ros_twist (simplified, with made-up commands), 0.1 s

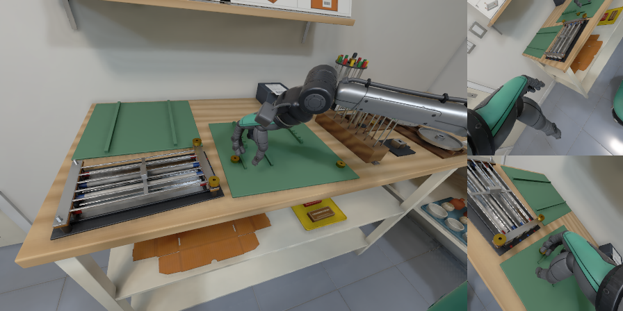R 523 -233 892, -1 1 -100, 94 35 -1, 34, tips 15 22 125, 24 71 125, 7 72 126, -10 40 66, -22 39 60. L 304 386 1012, 0 1 -100, -86 50 0, 96, tips 15 12 123, 21 -106 124, 4 -106 125, -13 -107 122, -28 -104 102. Base. Head -22 25. Camera 201 -36 1188, 70 -35 -63, -37 -92 10

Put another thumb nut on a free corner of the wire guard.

right_twist: {linear: {x: 0.173, y: 0.021, z: -0.026}, angular: {x: -0.07, y: 0.02, z: -1.26}}
right_gripper: {position: 0.036}
right_thumb: {thumb_x: 0.000, thumb_y: 0.000, thumb_z: 0.000}
right_index: {index_x: 0.000, index_y: 0.000, index_z: 0.000}
right_middle: {middle_x: 0.000, middle_y: 0.000, middle_z: 0.000}
right_ring: {ring_x: 0.000, ring_y: 0.000, ring_z: 0.000}
right_little: {little_x: 0.000, little_y: 0.000, little_z: 0.000}
left_twist: {linear: {x: 0.000, y: 0.000, z: 0.000}, angular: {x: 0.00, y: 0.00, z: 0.00}}
left_gripper: {position: 0.096}
left_thumb: {thumb_x: 0.000, thumb_y: 0.000, thumb_z: 0.000}
left_index: {index_x: 0.000, index_y: 0.000, index_z: 0.000}
left_middle: {middle_x: 0.000, middle_y: 0.000, middle_z: 0.000}
left_ring: {ring_x: 0.000, ring_y: 0.000, ring_z: 0.000}
left_little: {little_x: 0.000, little_y: 0.000, little_z: 0.000}
cmd_vel: {linear: {x: 0.000, y: 0.000}, angular: {z: 0.00}}
head: {pan: 0.00, tilt: 0.00}
